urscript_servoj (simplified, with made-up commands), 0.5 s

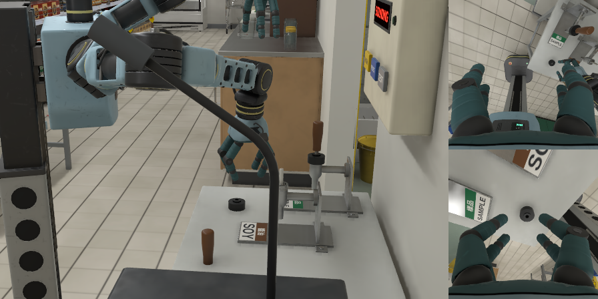R joints -42 107 35 125 -78 71 38, 383 -277 104, -1 15 -99, -100 -7 0, 46, tips 19 -31 131, 19 31 131, -19 31 131, -19 -31 131. L joints 121 -18 -82 26 -74 115 -40, 483 -66 388, 0 0 -100, 0 -100 0, 112, tips 19 66 131, 19 -66 131, -19 -66 131, -19 66 131. Torso joints 671. Base. Camera 22 -1416 548, 25 92 -32, 96 -26 0
right: servoj([-0.7402, 1.8588, 0.6143, 2.1758, -1.3637, 1.2358, 0.6697])
right: rq_move(151)
right: set_thumb([0.019, -0.031, 0.131])
right: set_index([0.019, 0.031, 0.131])
right: set_middle([-0.019, 0.031, 0.131])
right: set_ring([-0.019, -0.031, 0.131])
left: servoj([2.1157, -0.3154, -1.4309, 0.4506, -1.2920, 2.0107, -0.7053])
left: rq_move(0)
left: set_thumb([0.019, 0.066, 0.131])
left: set_index([0.019, -0.066, 0.131])
left: set_middle([-0.019, -0.066, 0.131])
left: set_ring([-0.019, 0.066, 0.131])
set_torso([0.671])
set_base([0.000, 0.000, 0.0000])

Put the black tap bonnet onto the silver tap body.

right: servoj([-0.9014, 2.1131, 0.5862, 2.2335, -1.5380, 1.0682, 0.7676])
right: set_index([0.019, 0.032, 0.131])
right: set_middle([-0.019, 0.030, 0.130])
right: set_ring([-0.019, -0.030, 0.130])
left: servoj([2.1161, -0.3156, -1.4300, 0.4525, -1.2912, 2.0105, -0.7026])
set_base([0.000, 0.000, 0.0003])
